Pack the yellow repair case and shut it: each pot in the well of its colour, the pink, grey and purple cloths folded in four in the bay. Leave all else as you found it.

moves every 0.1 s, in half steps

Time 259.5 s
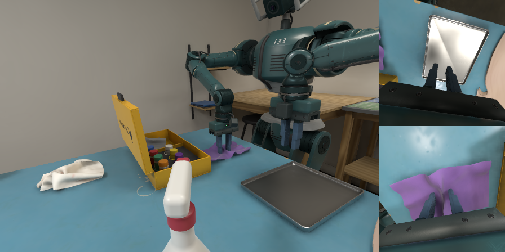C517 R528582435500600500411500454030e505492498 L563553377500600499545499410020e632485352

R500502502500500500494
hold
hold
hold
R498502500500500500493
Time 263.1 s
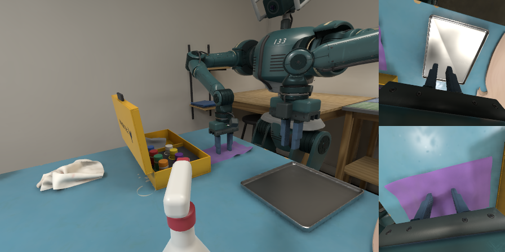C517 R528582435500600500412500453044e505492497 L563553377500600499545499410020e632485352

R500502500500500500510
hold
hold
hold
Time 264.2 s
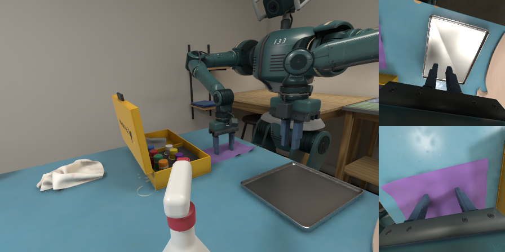C517 R528582435500600499411500453062e505492498 L563553377500600499545499410020e632485352

R500492502
R505490503
R509494504
R512498506
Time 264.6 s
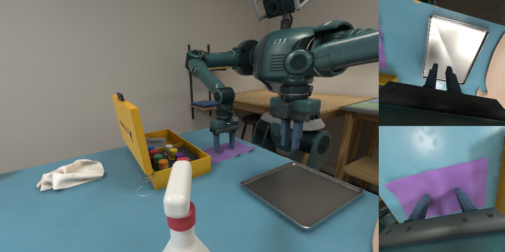C517 R529580435500600500412500453062e505491498 L563553377500600499545499410020e632485352

R510502506
R505506503
R502510501
R500508500
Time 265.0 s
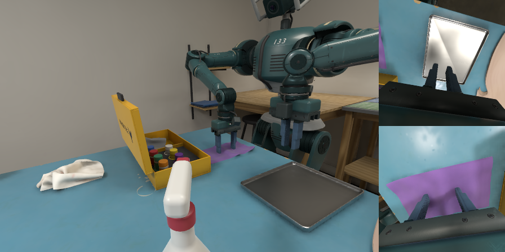C517 R530581436500600500412500453062e505491498 L563553377500600499545499410020e632485352

R500506500
R500506500
R500506500
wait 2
R500506500500500500494
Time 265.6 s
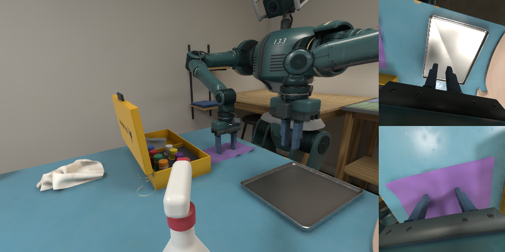C517 R530582436500600500411500453062e505492498 L563553377500600499545499410020e632485352

hold
hold
hold
R500506500500500500493
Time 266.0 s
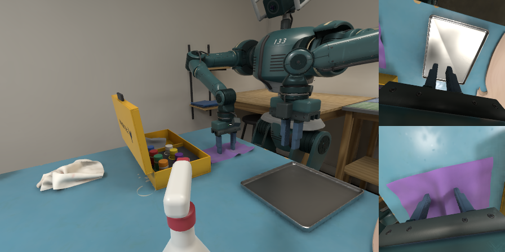C517 R530582436500600500411500453056e505492498 L563553377500600499545499410020e632485352

hold
hold
hold
R500506500500500500494
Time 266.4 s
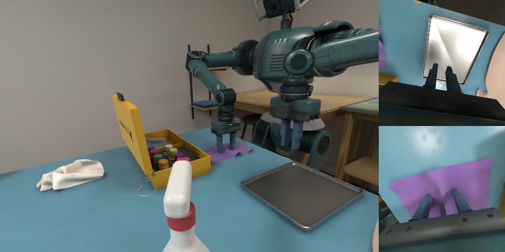C517 R530582436500600500411500454046e505492498 L563553377500600499545499410020e632485352

hold
hold
hold
R498506500500498500493
hold
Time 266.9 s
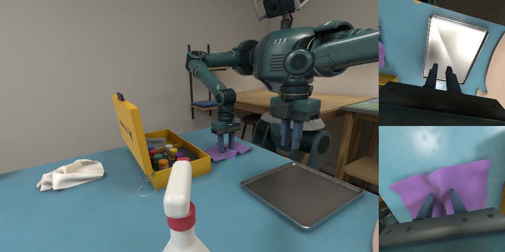C517 R530582436500600500412500453038e505492498 L563553377500600499545499410020e632485352

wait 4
R500506502500500500494
hold
hold
R498506500
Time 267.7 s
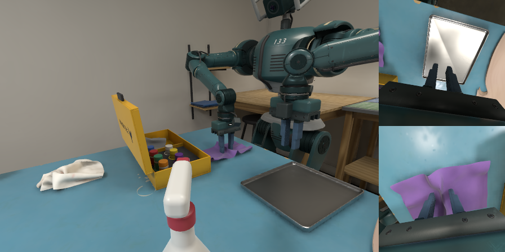C517 R530582436500600500412500453032e505492498 L563553377500600499545499410020e632485352

R498506500500500500493
hold
hold
hold
R500506502500500502493
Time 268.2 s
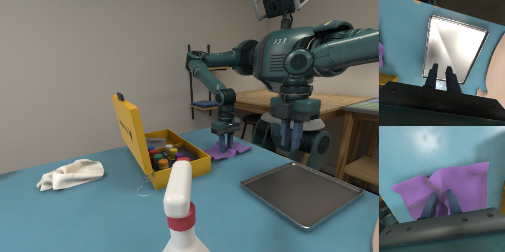C517 R530582436500600499412500453026e505492498 L563553377500600499545499410020e632485352

hold
hold
R498506500
R498506500500500500494
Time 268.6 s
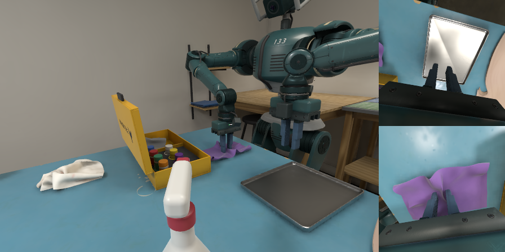C517 R530582436500600500412500453020e505492498 L563553377500600499545499410020e632485352

hold
hold
hold
R498506500500500500493
R498506500500500500493
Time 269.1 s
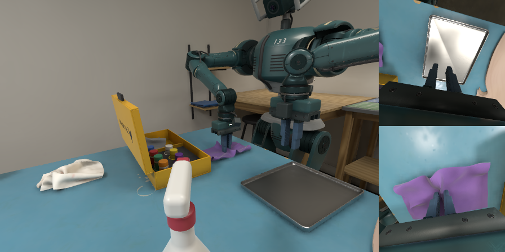C517 R530582436500600500412500453007e505492498 L563553377500600499545499410020e632485352

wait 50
R500504502
R500502502
R500500500
R500498500
R500498500500500500495
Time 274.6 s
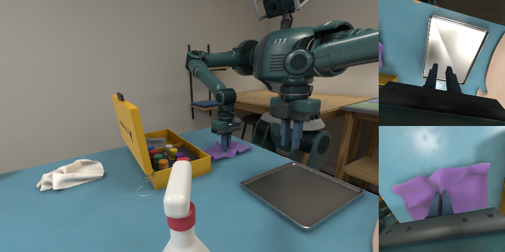C517 R530581436500600500412500453005e505491498 L563553377500600499545499410020e632485352

R500496500
R500494500
R500492500
R498492500
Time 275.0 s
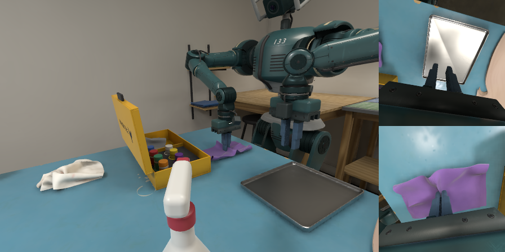C517 R530580436500600500412500453002e505491498 L563553377500600499545499410020e632485352

R500490500
R500486500
R500482500
R500480500
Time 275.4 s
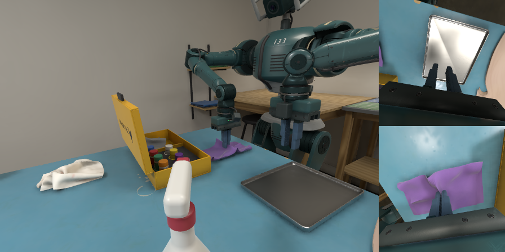C517 R530577436500600500412500453002e505489499 L563553377500600499545499410020e632485352

R500478500
R500476500
R500478500
R502482500
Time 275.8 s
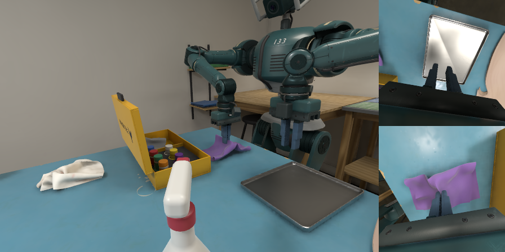C517 R530572436500600500412500453002e504486500 L563553377500600499545499410020e632485352

R500486500
R500492500
hold
R500500500
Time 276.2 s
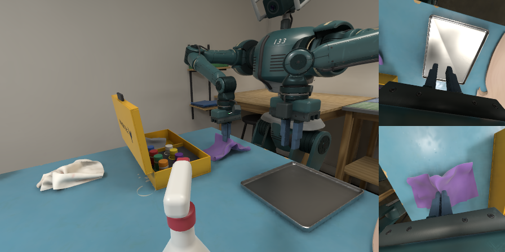C517 R530570436500600500412500453002e504485500 L563553377500600499545499410020e632485352

hold
hold
R500506500
R500512500
R500518500e504504491
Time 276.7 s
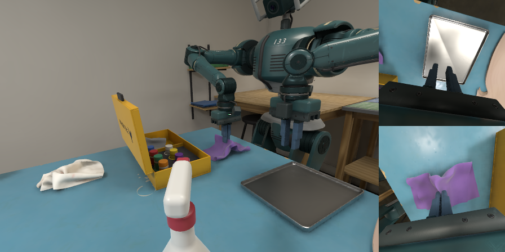C517 R530572436500600500412500453002e504486500 L563553377500600499545499410020e632485352

R500522500
R500522500500500500500
R500524500
R500522500
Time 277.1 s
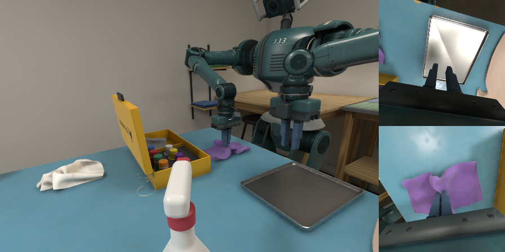C517 R530577436500600500412500453002e505488498 L563553377500600499545499410020e632485352

R500520500
R500516500
R500514500
R500512500
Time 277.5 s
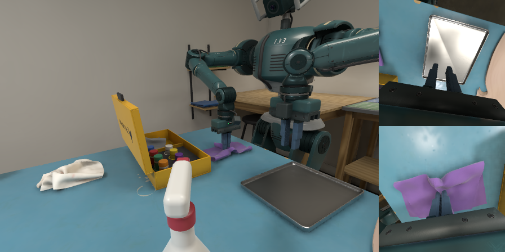C517 R530580436500600500412500453002e505490498 L563553377500600499545499410020e632485352

R500510500
R500508500
R500506500500500500512
hold
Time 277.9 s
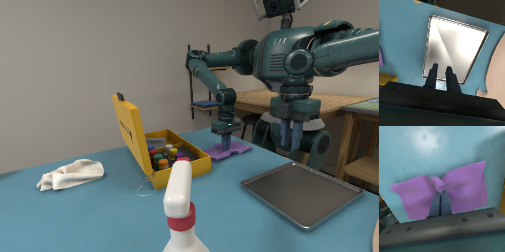C517 R530581436500600500412500453007e505491497 L563553377500600499545499410020e632485352

hold
hold
R498502500500500500510
hold
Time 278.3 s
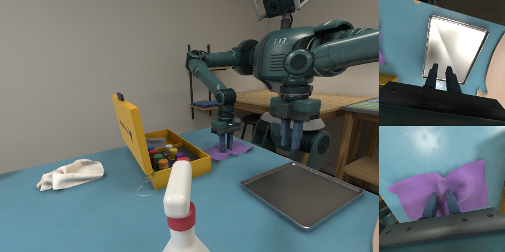C517 R530582436500600500412500453023e505491497 L563553377500600499545499410020e632485352

hold
R500502500
R500502500500500500511
hold
hold
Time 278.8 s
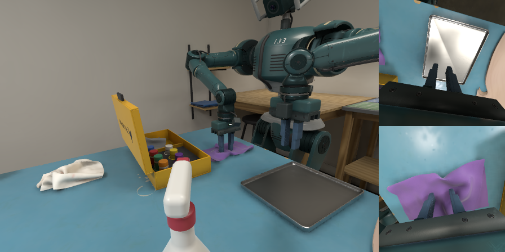C517 R530582436500600500412500453034e505491497 L563553377500600499545499410020e632485352

hold
R500502500500500500510
hold
hold
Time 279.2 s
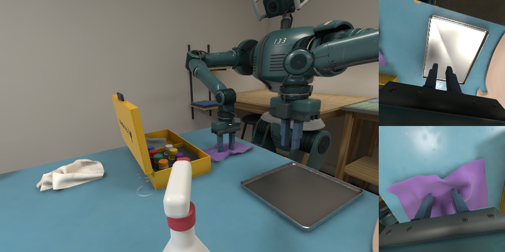C517 R530582436500600500412500453044e505491497 L563553377500600499545499410020e632485352

hold
R500502500500500500510
hold
hold
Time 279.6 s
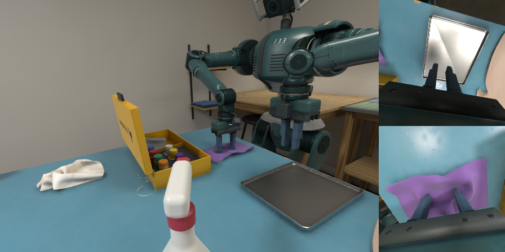C517 R530582436500600500412500453053e505491497 L563553377500600499545499410020e632485352

hold
R500502500500500500509
hold
hold
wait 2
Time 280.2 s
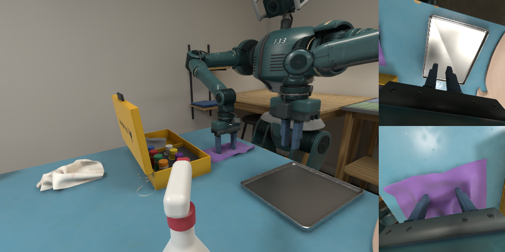C517 R530582436500600500412500453062e505491497 L563553377500600499545499410020e632485352

R500496500
R500490500
R500484500
R500480500500500500532
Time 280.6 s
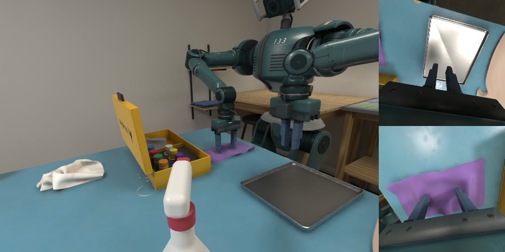C517 R530579436500600500412500453062e505490498 L563553377500600499545499410020e632485352

R500482500
R500484500
R500488500
R500492500
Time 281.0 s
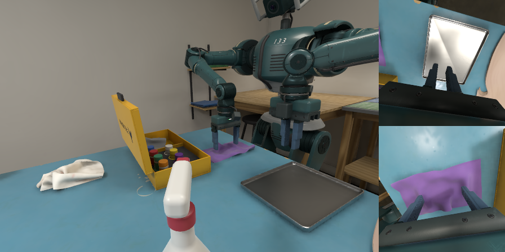C517 R530576436500600500412500453094e505488499 L563553377500600499545499410020e632485352

hold
hold
hold
R503504503
R504506507
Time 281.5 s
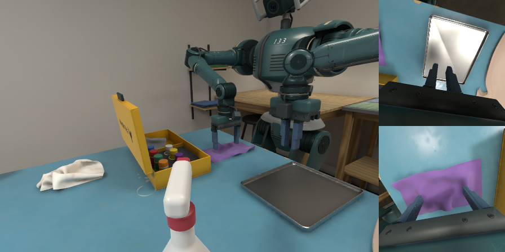C517 R530576436500600500412500453094e505488499 L563553377500600499545499410020e632485352

R504510509
R506512509
R505516505
R500516502
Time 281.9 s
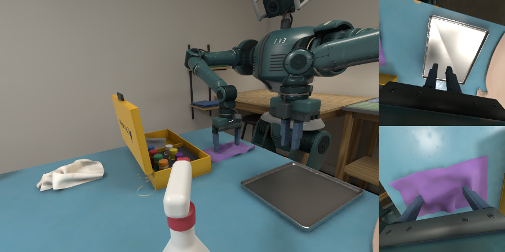C517 R531579438500600500412500453094e505489499 L563553377500600499545499410020e632485352

R500514500
R500512500
R500510500
R500508500
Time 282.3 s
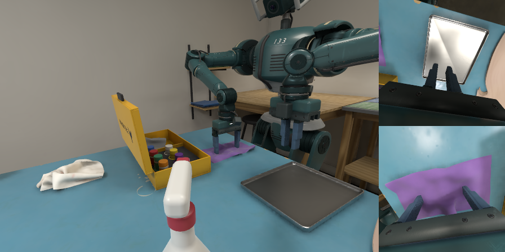C517 R531581438500600500412500453094e505491499 L563553377500600499545499410020e632485352

R500508500
R500508500
hold
R500508500500500500493
hold
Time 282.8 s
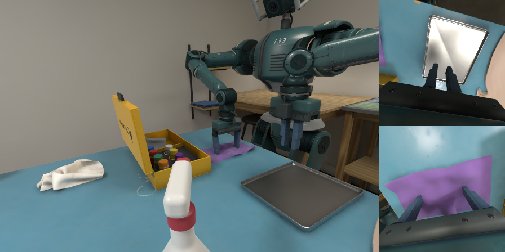C517 R531582438500600500412500453093e505491499 L563553377500600499545499410020e632485352

hold
hold
R500508500500502500494
hold
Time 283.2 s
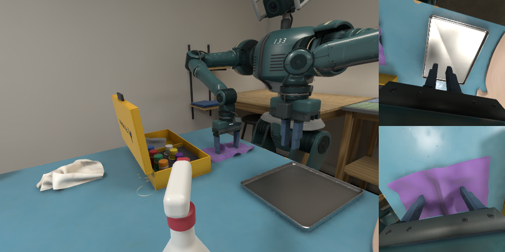C517 R531582438500600500412500453082e505491498 L563553377500600499545499410020e632485352

hold
hold
R498508500500500500493
hold
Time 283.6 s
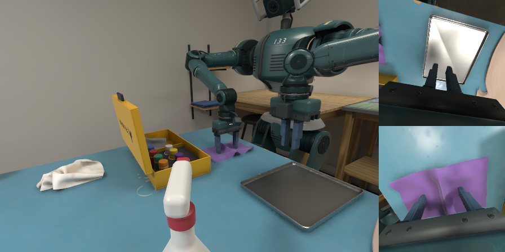C517 R531582438500600500412500453076e505491498 L563553377500600499545499410020e632485352

hold
R500508502
R500508502500500500494
hold
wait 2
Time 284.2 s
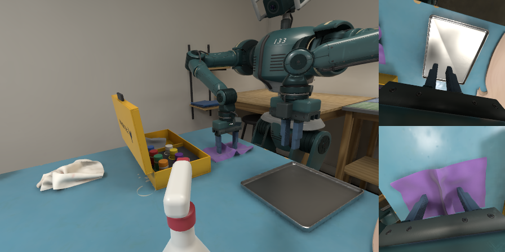C517 R532582438500600500412500453070e505491498 L563553377500600499545499410020e632485352

R498508500500500500493
hold
hold
hold
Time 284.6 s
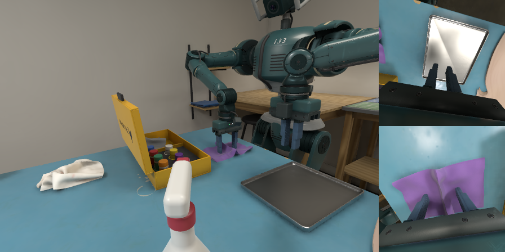C517 R531582438500600500412500453064e505491499 L563553377500600499545499410020e632485352

R499508502500500502494
hold
hold
hold
R498508500500500500494
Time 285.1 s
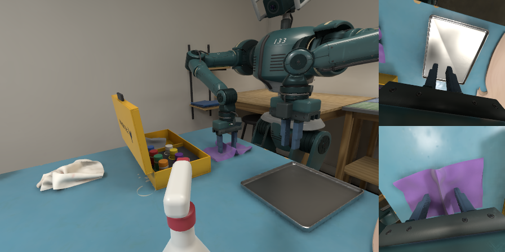C517 R532582438500600500412500453058e505491498 L563553377500600499545499410020e632485352

hold
hold
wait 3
R498508500500500500494
hold
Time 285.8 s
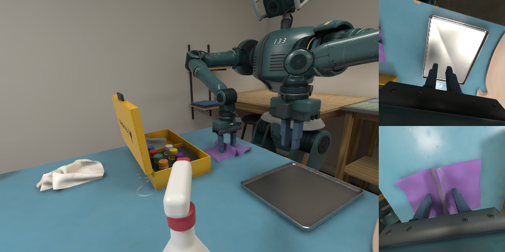C517 R531582438500600500412500453047e505491498 L563553377500600499545499410020e632485352

hold
R499508502
R499508502500500500493
hold
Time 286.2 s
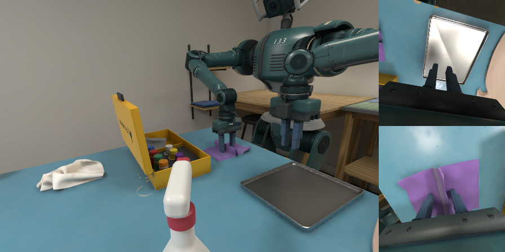C517 R531582438500600500412500453040e505491499 L563553377500600499545499410020e632485352

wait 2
R498506500
R499502502
R499498502500502500494
R498494500
R500492500500500500490
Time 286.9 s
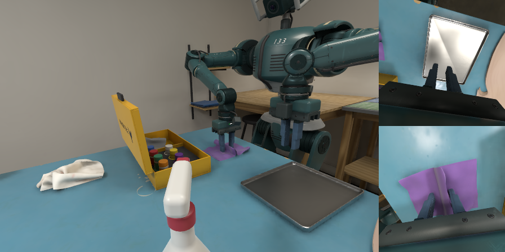C517 R531581438500600500411500454034e505491499 L563553377500600499545499410020e632485352

R502492500500500502492
R500496500
hold
hold
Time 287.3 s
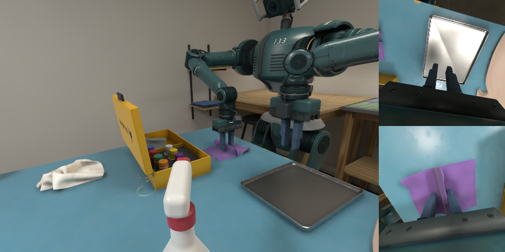C517 R531580438500600500411500454026e505490499 L563553377500600499545499410020e632485352

R500500500500500498492
hold
hold
hold
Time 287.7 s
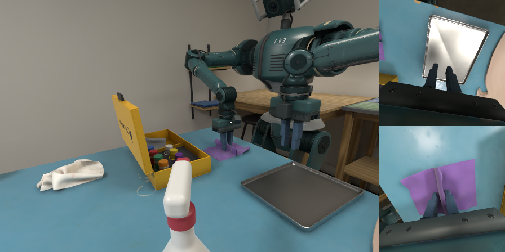C517 R531580438500600500411500454018e505490499 L563553377500600499545499410020e632485352

R500500500500500502482
hold
hold
hold
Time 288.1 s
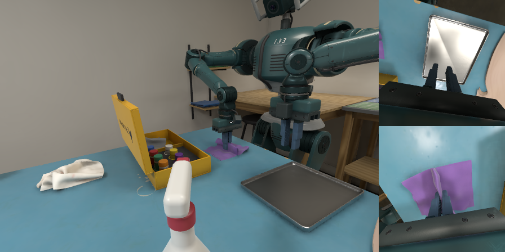C517 R531580438500600500411500454004e505490499 L563553377500600499545499410020e632485352

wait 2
R500496500
R500488500
R500476500
R500462500
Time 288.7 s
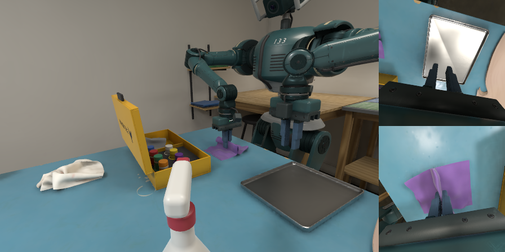C517 R531577438500600500411500454004e504488499 L563553377500600499545499410020e632485352

R500450500
R500446502
R498446500
R499446502
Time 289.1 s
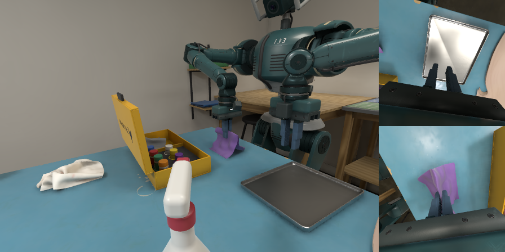C517 R531567438500600500411499454004e504482502 L563553377500600499545499410020e632485352

R494450508e498468517
R487454515e496466526
R481458523
R476464528
